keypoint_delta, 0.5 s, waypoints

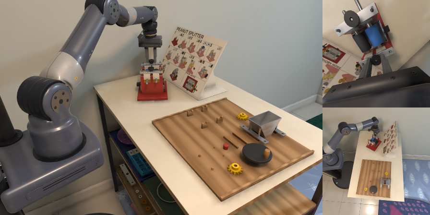R -65 421 1192, 0 100 1, -99 0 16, 27. Base. Camera 1423, -2 51 86, 100 3 0

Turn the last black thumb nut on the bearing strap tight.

R498500500512500494489500506 B500500500
